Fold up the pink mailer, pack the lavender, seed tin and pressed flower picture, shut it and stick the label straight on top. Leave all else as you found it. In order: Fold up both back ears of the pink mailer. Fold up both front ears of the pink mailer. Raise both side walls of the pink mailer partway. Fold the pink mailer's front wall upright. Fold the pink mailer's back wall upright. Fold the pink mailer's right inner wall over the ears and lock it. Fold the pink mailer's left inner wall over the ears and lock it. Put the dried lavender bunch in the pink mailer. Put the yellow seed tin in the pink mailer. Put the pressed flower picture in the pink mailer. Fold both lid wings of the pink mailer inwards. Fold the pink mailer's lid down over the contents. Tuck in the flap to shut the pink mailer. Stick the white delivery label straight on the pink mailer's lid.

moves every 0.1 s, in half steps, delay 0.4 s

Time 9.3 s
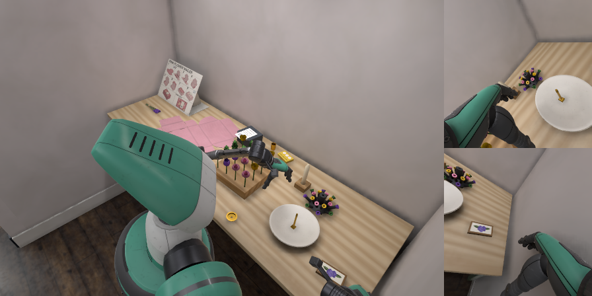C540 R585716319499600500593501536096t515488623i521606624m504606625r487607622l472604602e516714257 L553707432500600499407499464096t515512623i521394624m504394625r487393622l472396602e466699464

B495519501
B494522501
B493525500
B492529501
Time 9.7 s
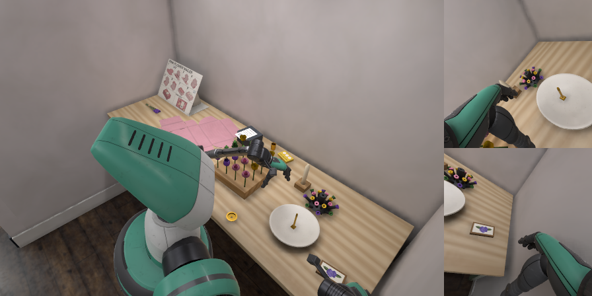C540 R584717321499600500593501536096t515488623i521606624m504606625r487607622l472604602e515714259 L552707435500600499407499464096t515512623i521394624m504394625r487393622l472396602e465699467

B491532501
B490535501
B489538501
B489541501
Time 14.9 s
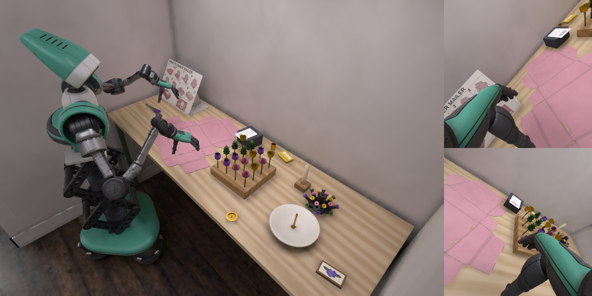C540 R449716500499600500592501540096t515488623i521606624m504606625r487607622l472604602e383714435 L413707612500600499408499460096t515512623i521394624m504394625r487393622l472396602e324699640

Re482480498 Le484480496
Re478472496 Le480472494
R498500500e478474498 Le482474494
Re482478498 L498500500e484478496
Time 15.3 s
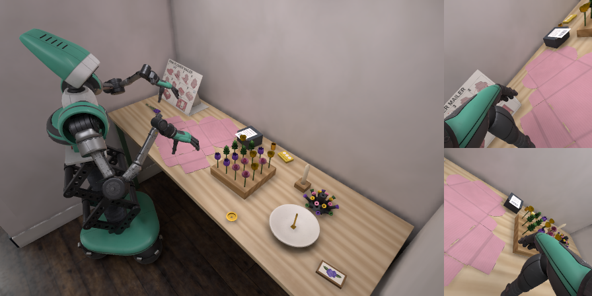C540 R449717500499600500592501540096t515488623i521606624m504606625r487607622l472604602e383714435 L413707612500600499408499460096t515512623i521394624m504394625r487393622l472396602e324699640

R500500500e486482498 Le488482496
hold
hold
hold
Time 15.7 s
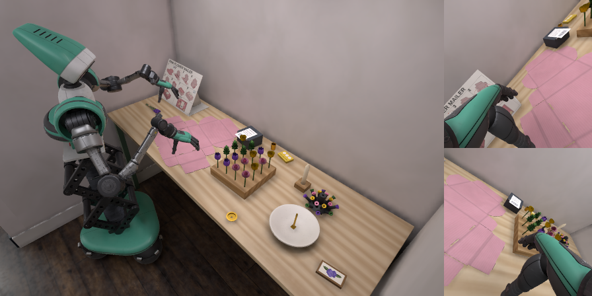C540 R449716500499600500592501540096t515488623i521606624m504606625r487607622l472604602e380709434 L412707611500600499408499460096t515512623i521394624m504394625r487393622l472396602e321694639

hold
hold
hold
R500498500 Li499500500m500504500
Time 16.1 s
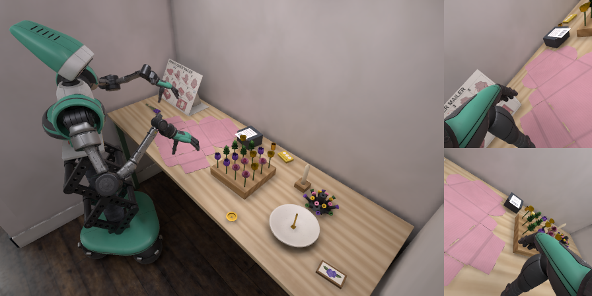C540 R449717500499600500592501540096t515488623i521606624m504606625r487607622l472604602e378707434 L412707611500600499408499460096t515512623i521394624m504394625r487393622l472396602e320692638

Li498500500m500524497r500516501l500505503
Li496500500m501551480r500544493l502529507
Li495500500m502555456r502563465l506558492
Lm502535456r503549448l507559463
Lm501513473r502521456l504534454
Lr501504480l501507467
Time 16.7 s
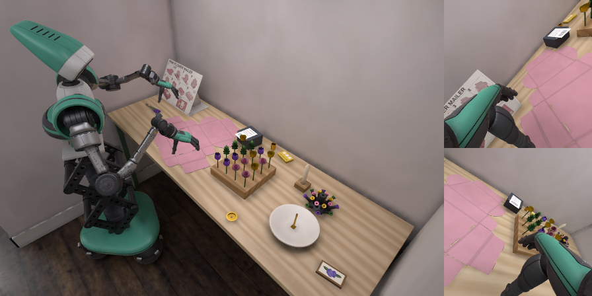C540 R449716500499600500592501540096t515488623i521606624m504606625r487607622l472604602e378707434 L412707612500600499408499460096t515512623i520394624m504401625r488396622l472396603e320692638

Lm500501495l500499486
Lr500500496l501500495
Ri499500500m500496500
Ri497500500m500476497r500484501l500495502 Lr500500498
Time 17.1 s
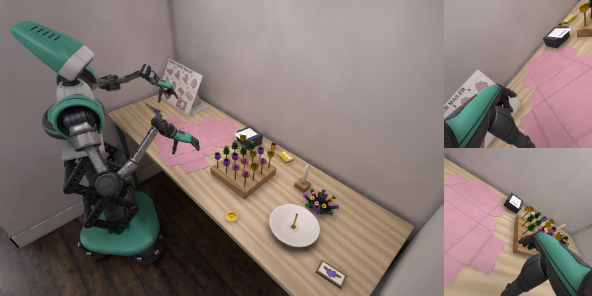C540 R449716500499600500592501540096t515488623i521606624m504606625r487607622l472604602e378707434 L412707612500600499408499460072t515512623i515396624m506455580r490460575l479462574e320692638

Ri496500500m501449480r500456492l502471507 Lr500500499
Ri495500500m502445456r502438465l506442491 Lr500500499
Rm502465456r503451448l507441464
Rm501487472r503477457l505466455
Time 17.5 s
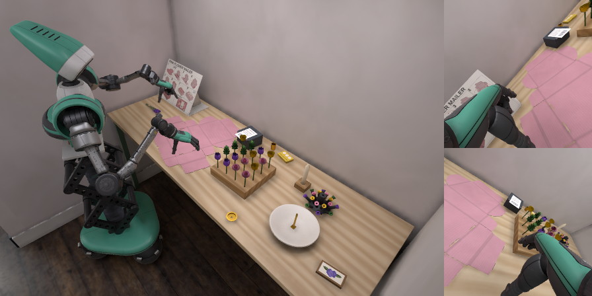C540 R449716500499600500592501540096t515488623i521606624m504606625r487607622l472604602e378707434 L412707612500600499408499460071t515512623i515396624m506456575r490460568l479461560e320692638

Rr501496479l501493467
Rm500499495l500501486
Rr500501496l501500495
Rl500499497
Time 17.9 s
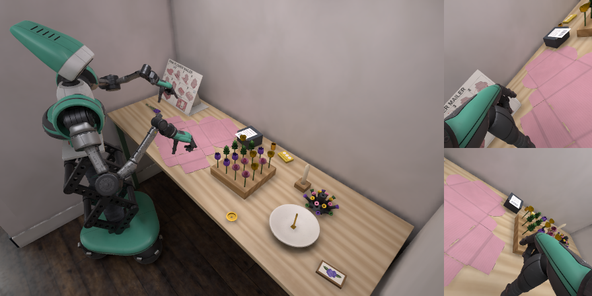C540 R449716500499600500592501540073t515488623i516605624m506546586r489544590l477547595e378707434 L412707612500600499408499460071t515512623i515396624m506456575r490460567l479461560e320692638

Rr500500498
R512506520t500505502i500489502r500500499l500500499 L510516508502500500500t500495501i500505501
R533522554t500511502i500483500 L528544524506500502500t500489501i500511501
R553532583t500511501i500484497 L541570537508500504500t500488501i500512500
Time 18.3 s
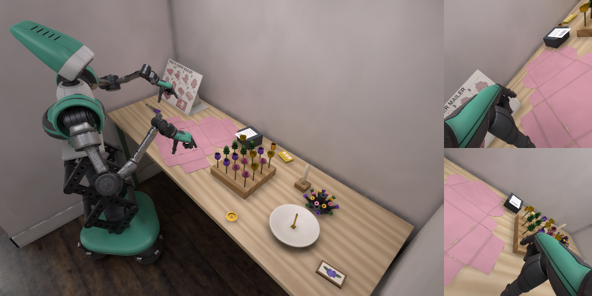C540 R449716500499600500592501540072t515488623i515605624m506544576r490540570l479539562e378707434 L412707612500600499408499460071t515512623i515396624m506456575r490460566l479461560e320692638

R561538593500500498500t500511500i500488490 L547578543510498504500t500489499i500507499
R561538593t500509496i501489484 L545578543510498504500t500490494i500508491
R559538591t500510490i501490487 L545576541510500502500t500488487i500511483
R559546579t500512483i501490492 L543576541510500502500t501488484i501511483
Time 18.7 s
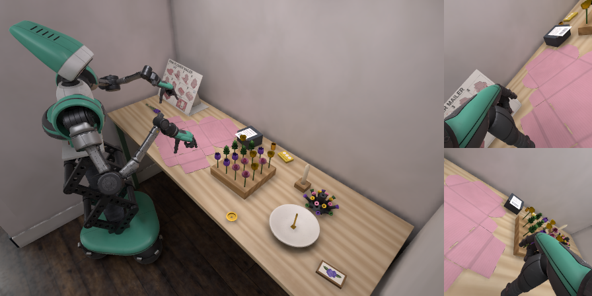C540 R452718504499600500592501540062t515492624i515595625m506544574r490540567l479539559e381708437 L415710613499600501408500460063t515507624i515402626m506456575r490460566l479461560e320693638

R563564561t500510486i501490498 L545576541510500502500t501490488i501509490
R567580541502500498500t501511491i501490500 L545576543510498502500t501489493i501510497
R570590525t501510497i501492500 L547576543510498502500t500490498i501511500
R554574513t502510499i501495500 L536560533508500502500t501489499i502512500
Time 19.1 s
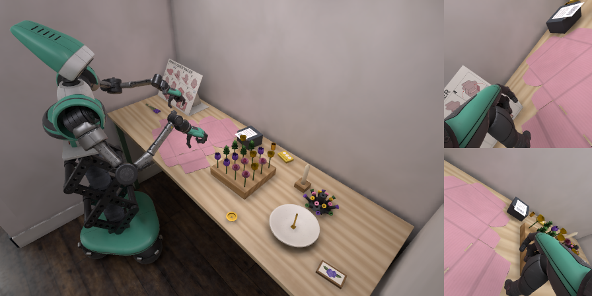C540 R464726523499600499591501540039t516507621i516578610m506544574r490540566l479539559e392709453 L424726622496600507409499460040t516492619i515417618m506456575r490460566l479461560e324696635

R526540504t501509499i501496499 L518530516506500500500t501492500i501505500
R506510500t500507500i500497500 Li501505500
Rt500502500i500499500 Lt500496500i500502500
Rt500501498i501493497m500500499r500500498l500500499 Lt500502499i501506498m500500499r500500499l500500499
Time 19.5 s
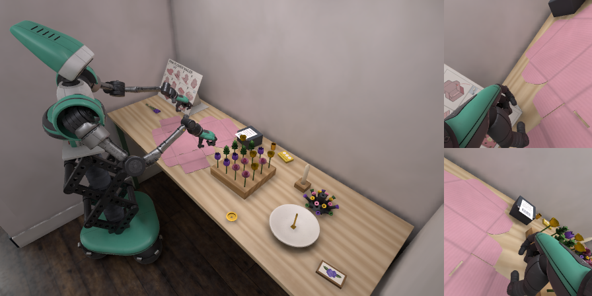C540 R477741533499600499591501541020t516520607i517567608m506544574r490540566l479539559e396709465 L433742631493599513409499459020t517478607i517430608m506456575r490460566l479461560e330698630

Rt500498500i500499500m500499500r500500499l500500501 Lt500503500i500501500m500501500
Rt500502500i500499500l500500501 Lt500499500m500501500
R502500498t501508498i501495498m500500499r500500499l500500499 Lt501493497i501505497m500500499r500499499l500500499
Rt500501500i499501500m500501500r500500501l501500500 Lt500499500i499499500m500499500r500500501l500500501
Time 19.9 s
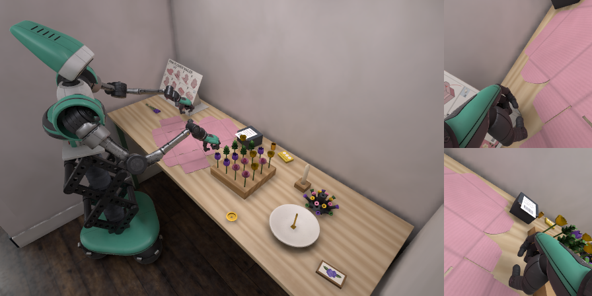C540 R481746533500600500591500541009t517530607i518563608m506544574r490540566l479539559e396709467 L436746633493598516409500459008t518470607i518437608m506456575r490460566l479461560e332699628

Rt500501500i499502501l501500500 Lt500499500r500500501l500500501
Rt500498501m500500501l500500501 Li499496502m500500501
hold
Ri500501500
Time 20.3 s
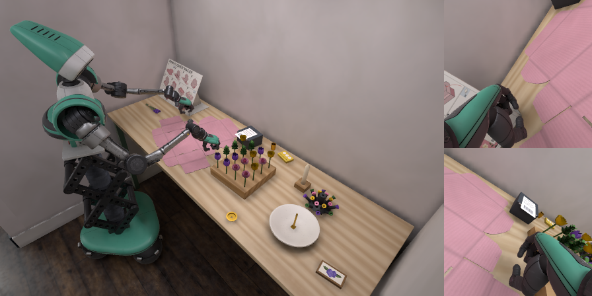C540 R481746533500600500591500541005t517531606i518560607m506543574r490540565l479539560e396709467 L436746633493598516409500459006t518469606i519440607m506457574r490460565l479461559e332699628

Le502512488
Le500530472
L500500498e503542458
Le503544452
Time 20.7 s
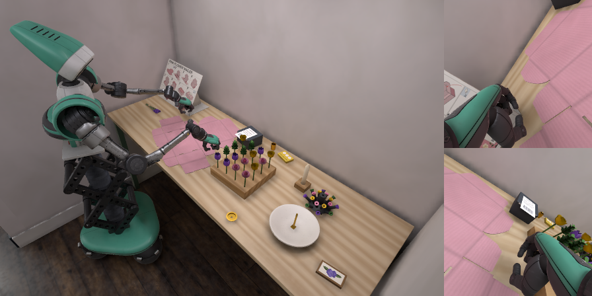C540 R481746533500600500591500541005t518532606i518562608m506544574r490540566l479539560e396709467 L436746633493598516409500459006t518468606i518438608m506456574r490460566l478461560e332699628

Le505542448
Le507538446
Le509532450
hold
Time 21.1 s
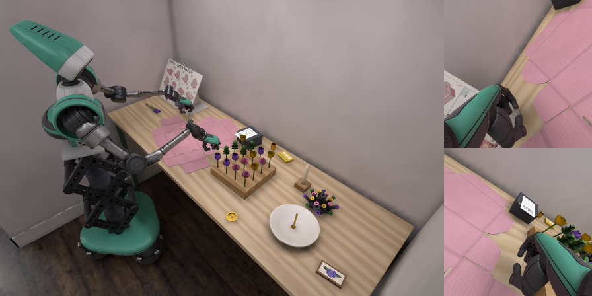C540 R481746533500600500591500541006t518532606i518562608m506543574r490540566l479539560e396709467 L436746633493599516409500459006t518468606i518438608m506456574r490460566l478461560e332704624

hold
hold
R500522504 L498522500
R500544506 L498546498
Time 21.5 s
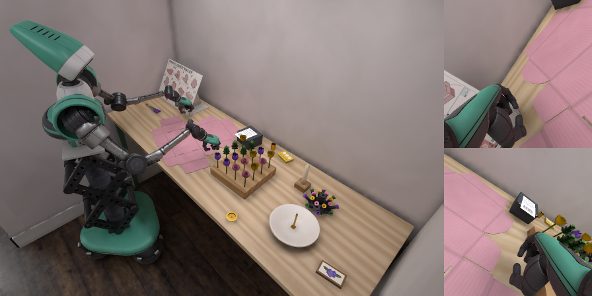C540 R481746533500600500591500541006t518532606i518562608m506543574r490540566l479539560e396709467 L436746633493599516409500459006t518468606i518438608m506456574r490460566l478461560e333712613

R498560508 L496562498
R498554508 L498556500
R498544504 L498544500
R500530502 L498530498500500500500
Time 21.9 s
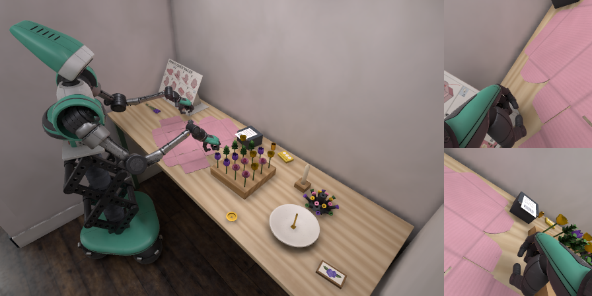C540 R481749534500600500591500541006t518532606i518562608m506543574r490540566l479539560e396709467 L435749633493598516409500459006t518468606i518438608m506456574r490460566l478461560e333712612

R500524500 L500524500
R500520500 L500522500
R500512500 L498516500
R500506500 Lt500501501
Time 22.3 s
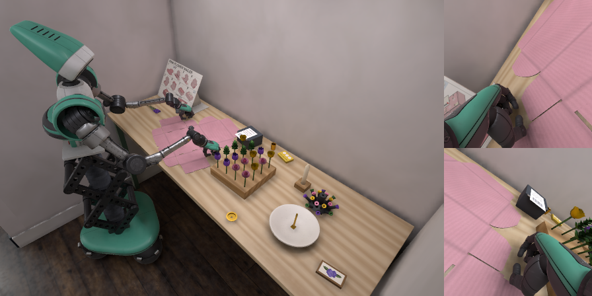C540 R481759535500600500591500541006t518532606i518562608m506543574r490540566l479539560e394711469 L435759633493598516409500459006t518468606i518438608m506456574r490460566l478461560e331714610

R500506500500500500500
Li499498503
R500504500
R500500502t500500501 L498504498t500502502
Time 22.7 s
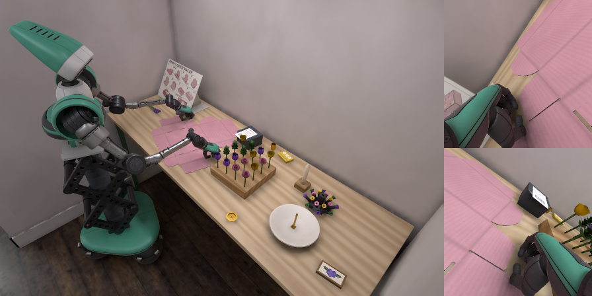C540 R480762535500600500591500541006t518532606i518562607m506543574r490540566l479539560e394712470 L435761633494599516409501459005t517467605i518439606m506457574r490460566l478461560e331715609

R500494504 L498496496
R498494508i500500501 L502496492i499498503
R496494512 L506498488t501500500
R492498516 L508500484t500499499
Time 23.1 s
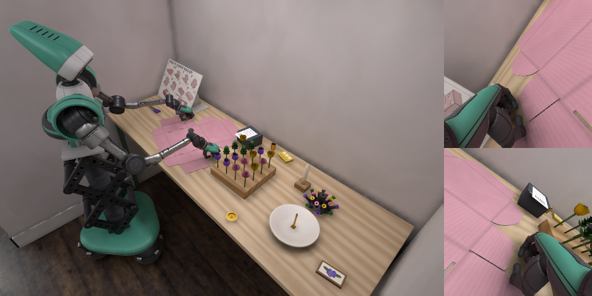C540 R480762535500600500591499541006t518532606i518562607m506543574r490540566l479539560e394712470 L435761633494599516409501459005t517467605i518439606m506457574r490460566l478461560e331715609

R494496516 L506498484
R496486512 L504486488i500499500
R496472508 L504474490
R496464508t502500499 L504464490498500500500i500500499
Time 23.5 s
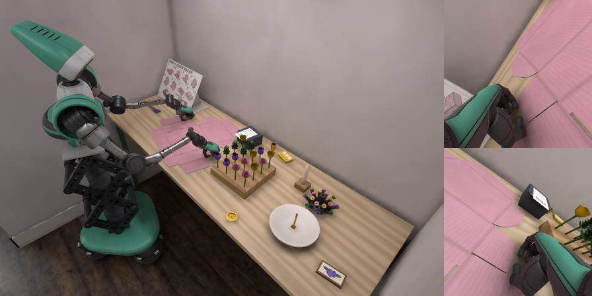C540 R480761537500600500591500541006t518532607i518562608m506543574r490540566l479539560e394712470 L436760631493598516409500459007t518469607i518437609m506457574r490460566l478461560e332715609

R492462514i500500499 L506460486494500498500i500501498
R488458524 L510456478486502494500i500502498
R484454534i500499499 L514454468478502490500i500503498
R477464544504498502500 L521464456476502488500i501503498
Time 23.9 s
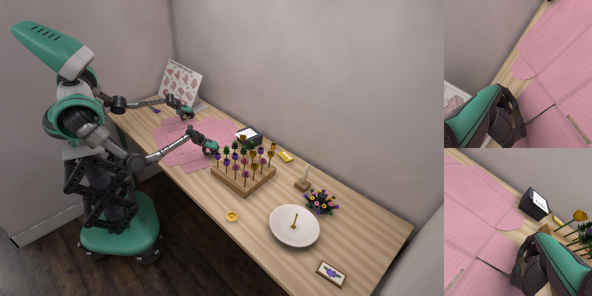C540 R479758538500600500591500541006t516532607i518562608m506543574r490540566l479539560e394712471 L437757629493598516409500458007t517468606i517435610m506457574r490460566l478461560e333715608

R475480552506498504500 L525480446476502490500
R471500558512498508500t499500501 L527500438476502492500i500503499
R471518560518498510500t499501500r500500499l500500499 L529518436476502492500t500498500r500500499l500500499e506502494
R473536558522498514500t500503500i500497500m500500498r500500498l500500498 L527538440476502492500t501495499i501505499m500500497r500500497l501500498e500504496
